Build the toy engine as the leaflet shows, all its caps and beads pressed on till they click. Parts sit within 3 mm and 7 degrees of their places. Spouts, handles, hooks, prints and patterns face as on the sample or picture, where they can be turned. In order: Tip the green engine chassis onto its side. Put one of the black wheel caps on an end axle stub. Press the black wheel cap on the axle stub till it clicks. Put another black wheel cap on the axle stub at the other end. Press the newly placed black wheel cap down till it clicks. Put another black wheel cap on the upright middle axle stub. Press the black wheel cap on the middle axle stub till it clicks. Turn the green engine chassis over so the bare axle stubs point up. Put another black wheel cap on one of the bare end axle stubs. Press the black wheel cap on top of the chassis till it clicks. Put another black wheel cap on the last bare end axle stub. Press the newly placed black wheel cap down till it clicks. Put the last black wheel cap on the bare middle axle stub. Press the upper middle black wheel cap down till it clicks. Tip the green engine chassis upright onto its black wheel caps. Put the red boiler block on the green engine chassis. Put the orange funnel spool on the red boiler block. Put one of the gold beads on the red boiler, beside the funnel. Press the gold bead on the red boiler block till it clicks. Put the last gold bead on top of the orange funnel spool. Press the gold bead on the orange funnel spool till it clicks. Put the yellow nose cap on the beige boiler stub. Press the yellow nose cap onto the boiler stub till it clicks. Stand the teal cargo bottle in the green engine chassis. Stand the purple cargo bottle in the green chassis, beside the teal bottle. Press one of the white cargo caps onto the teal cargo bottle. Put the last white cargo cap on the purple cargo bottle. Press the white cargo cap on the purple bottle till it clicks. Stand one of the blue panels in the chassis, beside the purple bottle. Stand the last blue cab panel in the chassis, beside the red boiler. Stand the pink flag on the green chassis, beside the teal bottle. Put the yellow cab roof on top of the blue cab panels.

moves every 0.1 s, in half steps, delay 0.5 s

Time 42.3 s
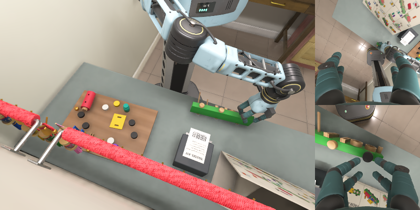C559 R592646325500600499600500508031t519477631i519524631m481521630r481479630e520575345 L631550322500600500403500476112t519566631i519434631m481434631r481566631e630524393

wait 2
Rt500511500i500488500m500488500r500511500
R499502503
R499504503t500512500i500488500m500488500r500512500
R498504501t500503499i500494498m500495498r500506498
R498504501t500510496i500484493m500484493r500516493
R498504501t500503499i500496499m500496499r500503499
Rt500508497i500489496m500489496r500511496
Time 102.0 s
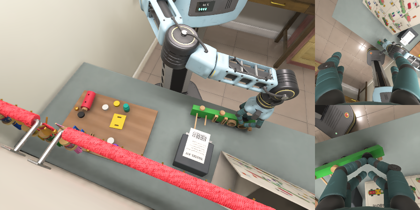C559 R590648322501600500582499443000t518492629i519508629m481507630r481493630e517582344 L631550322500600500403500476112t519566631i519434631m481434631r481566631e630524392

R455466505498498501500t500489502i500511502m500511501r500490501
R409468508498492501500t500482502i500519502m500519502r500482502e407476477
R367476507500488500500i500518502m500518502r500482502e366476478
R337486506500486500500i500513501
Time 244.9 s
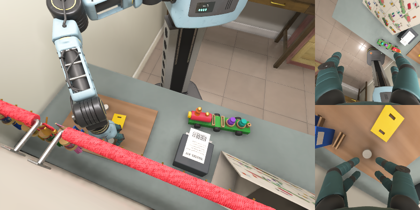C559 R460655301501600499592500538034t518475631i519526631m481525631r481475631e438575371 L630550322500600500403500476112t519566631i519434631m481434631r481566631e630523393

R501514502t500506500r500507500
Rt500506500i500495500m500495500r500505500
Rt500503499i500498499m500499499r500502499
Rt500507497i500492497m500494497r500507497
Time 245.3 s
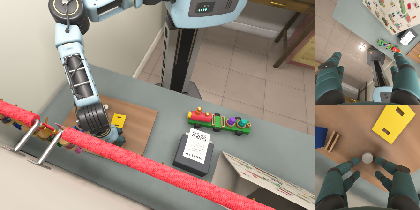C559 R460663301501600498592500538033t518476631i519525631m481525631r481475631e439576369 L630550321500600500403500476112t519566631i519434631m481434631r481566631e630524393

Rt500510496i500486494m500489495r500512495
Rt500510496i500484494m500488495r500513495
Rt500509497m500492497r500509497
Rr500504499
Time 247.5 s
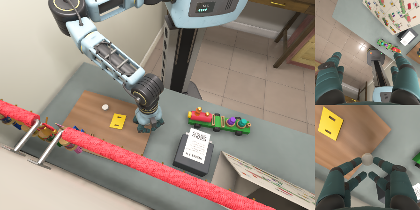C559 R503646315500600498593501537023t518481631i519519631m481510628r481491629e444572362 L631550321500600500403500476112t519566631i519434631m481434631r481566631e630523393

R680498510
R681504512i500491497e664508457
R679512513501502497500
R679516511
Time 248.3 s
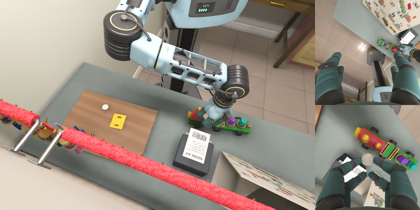C559 R558641317500600498594501535023t518481631i519519631m481510628r481491629e487571341 L631550321500600500403500476112t519566631i519434631m481434631r481566631e630524393

R565516507
hold
hold
hold
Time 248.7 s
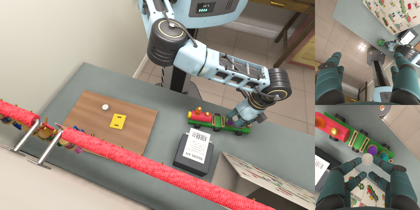C559 R585644319499600499594501534023t518480631i519519631m481510628r481491629e513575343 L631550321500600500403500476112t519566631i519434631m481434631r481566631e630523393

hold
hold
hold
hold
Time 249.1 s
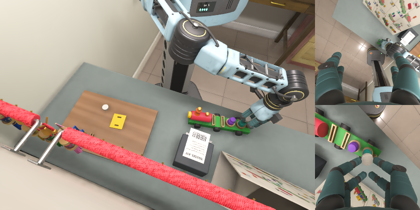C559 R593646319500600498594501534023t518480631i519519631m481510628r481491629e522577346 L631550322500600500403500476112t519566631i519434631m481434631r481566631e630523393

R496500501
R494500500
hold
hold
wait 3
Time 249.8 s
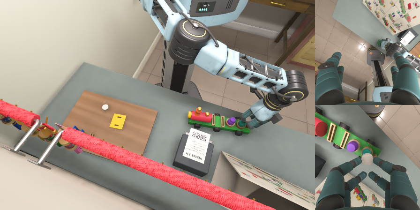C559 R593647319500600498594500535023t518480631i519519631m481510628r481491629e522577346 L631550322500600500403500476112t519566631i519434631m481434631r481566631e630523393

hold
R498510501499500498500t500509498i500486495m500496499r500504498
R498520501t500513496i500480492m500490496r500510495
R498524501i500480491r500510495
R498522501t500514495i500478491m500491496r500509496
R499518503
R499518503
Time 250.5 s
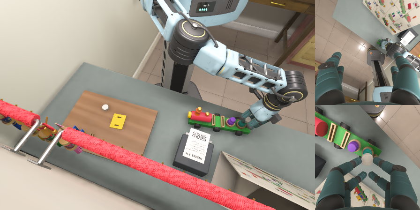C559 R593647319501600498594500535022t518481631i519519631m481509628r481491628e522577346 L631550322500600500403500476112t519566631i519434631m481434631r481566631e630523393

R497516503
R499514503
R499512503
R498510501
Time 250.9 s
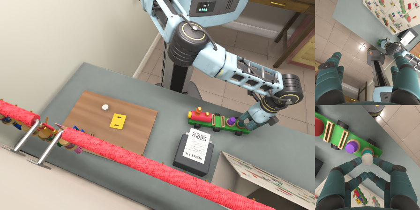C559 R593651319501600498594500535021t518481631i519519631m481506627r481494627e522579346 L631550322500600500403500476112t519566631i519434631m481434631r481566631e630523393

hold
hold
hold
R499502503t500507498i500489496m500496498r500504498
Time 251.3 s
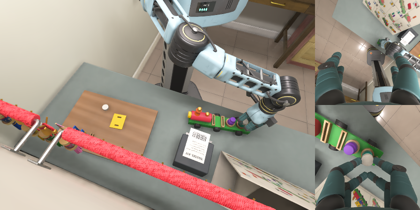C559 R593653319501600498594500535021t518482631i519519631m481506627r481494627e522580346 L631550322500600500403500476112t519566631i519434631m481434631r481566631e630523393

R499498503t500501500i500500499m500500499r500500499
R499496503t500498500i500502500m500502500r500498500
Rt500496500i500504500m500504500r500496500
R498494501t500492500i500507500m500512502r500488502
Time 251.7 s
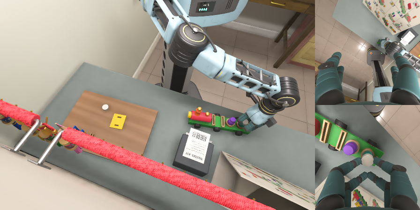C559 R593653319501600498594500535022t518481631i519519631m481506627r481494627e523581346 L631550322500600500403500476112t519566631i519434631m481434631r481566631e630523393

R496490501t500492500i500507500m500514503r500486503
R497470497499502498500t500497500i500503500m500513503r500487503
R489448494500504500500m500509502r500491502
R453440489500510500500m500506501r500494501e451460479
R411444488500518500500r500496501
R369460490500526500500
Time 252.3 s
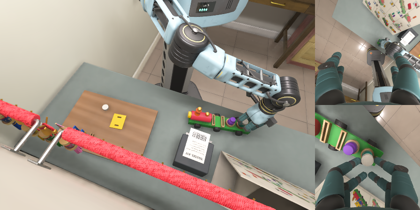C559 R593652319501600498594500535033t518476631i519524631m481513628r481487628e522580346 L631550321500600500403500476112t519566631i519434631m481434631r481566631e630523393

R343474494502530499500
R328484499502532499500
R324490501503532501500e334484505
R323494503503534501500e340484520
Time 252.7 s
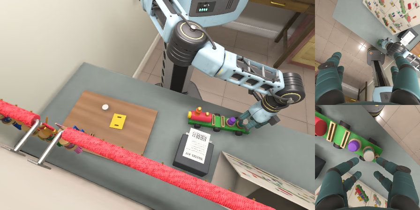C559 R590645317501600498595500532036t518474631i519526631m481524631r481476630e516575343 L631550322500600500403500476112t519566631i519434631m481434631r481566631e630523393

R324496505503534501500e348484534
R323498510503534501500 Le497508493
R323500514503534501500
R322504519503534501500
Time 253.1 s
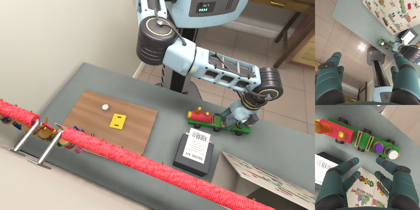C559 R566641316502600497599499516036t518474631i519526631m481525631r481475631e490572340 L631550321500600500403500476112t519566631i519434631m481434631r481566631e630523393

R325508524501532504500
R327512530501532504500
R327514536501532504500
R329520542503534501500
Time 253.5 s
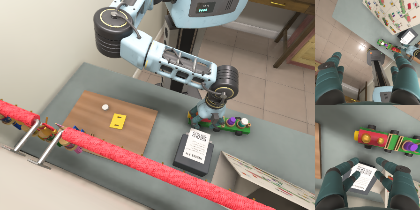C559 R539641316502600497600498498036t518474631i519526631m481525631r481475631e465569347 L631550322500600500403500476112t519566631i519434631m481434631r481566631e630524393

R330522548503534501500
R332526554503534501500
R333526556501532502500
R336528559501532502500
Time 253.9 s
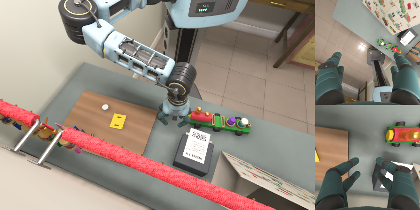C559 R512642319501600497598499481036t518474631i519526631m481525631r481475631e445571362 L631550322500600500403500476112t519566631i519434631m481434631r481566631e630524393

R336528559501532504500e468512635
R338528558501534504500
R346528557501532502500
R370528547501528502500
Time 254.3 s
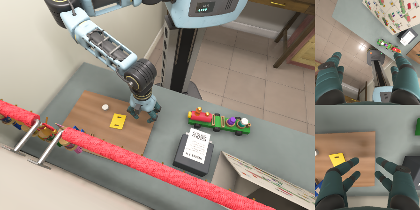C559 R485645326501600498593498464036t518474631i519526631m481525631r481475631e431574384 L630550322500600500403500476112t519566631i519434631m481434631r481566631e630524393

R401528539501520502500
R439520524
hold
hold
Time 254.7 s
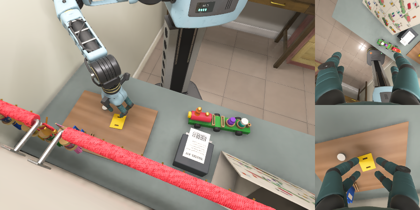C559 R460650335501600498585499448036t518474631i519526631m481525631r481475631e427575404 L630550322500600500403500476112t519566631i519434631m481434631r481566631e630524393

hold
hold
hold
hold
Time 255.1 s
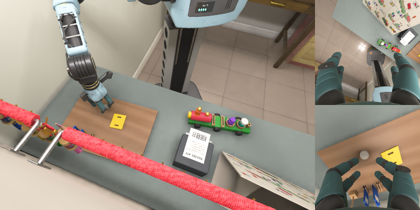C559 R444654340500600499579499439036t518474631i519526631m481525631r481475631e427575412 L630550322500600500403500476112t519566631i519434631m481434631r481566631e630524393

hold
R503498503
R505498502
hold
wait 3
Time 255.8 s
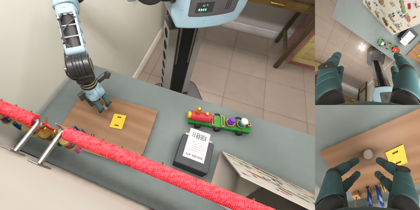C559 R444654340500600499579499439036t518474631i519526631m481525631r481475631e427575412 L630550322500600500403500476112t519566631i519434631m481434631r481566631e630524393

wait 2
R500512500
R500528500499500503500
R500542500
R500546500e501508480
R501542502
